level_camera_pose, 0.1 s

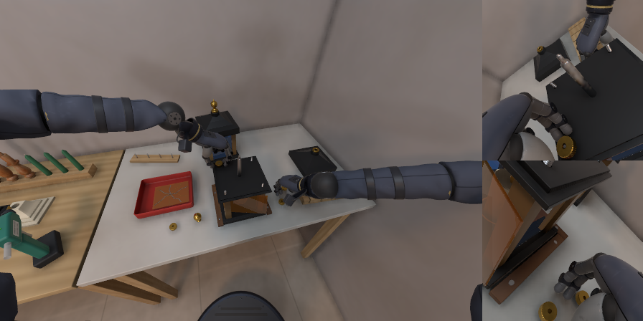R 165 549 348, 0 100 0, -46 0 89, 37, tips 14 21 124, 24 73 125, 7 72 125, -10 40 66, -21 40 60. L -78 410 399, 0 100 0, -94 0 -35, 31, tips 15 -24 124, 24 -70 126, 6 -70 125, -10 -40 66, -21 -39 60. Base. Head 0 45. Camera 590, 0 70 71, 100 0 0
R541637337500600500454500589037t500500500i500500500m500500500r500500500l500500500 L480603350500600500406500465031t500500500i500500500m500500500r500500500l500500500 B500500500 E500500

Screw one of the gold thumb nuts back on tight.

Rl499500500 L481602350500600500416500446031
